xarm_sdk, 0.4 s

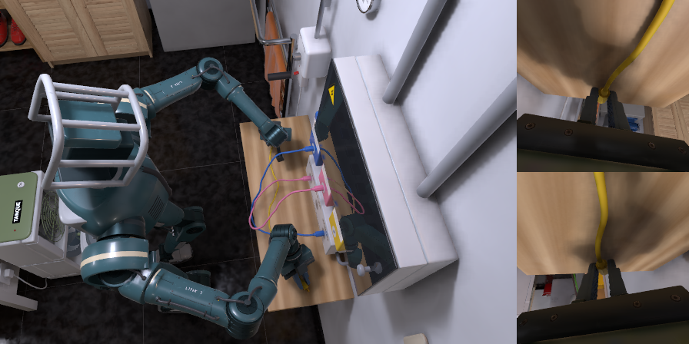R 525 -265 22, 25 -55 -79, 91 42 -1, 17. L 534 309 26, 12 58 -80, -98 21 0, 16. Base. Camera 336 -489 1289, 8 45 -89, 99 -15 1
right.set_servo_cartesian([525.0, -265.0, 22.2, -179.6, 37.4, 114.9])
right.set_gripper_position(128)
left.set_servo_cartesian([534.0, 308.8, 26.1, 179.8, 36.7, -102.0])
left.set_gripper_position(125)
base.move(0.0, 0.0, 0.0)

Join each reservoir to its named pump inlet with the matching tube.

right.set_servo_cartesian([524.4, -261.7, 73.3, -181.0, 36.5, 122.7])
right.set_gripper_position(2)
left.set_servo_cartesian([505.6, 287.3, 111.8, 185.4, 32.9, -108.8])
left.set_gripper_position(2)
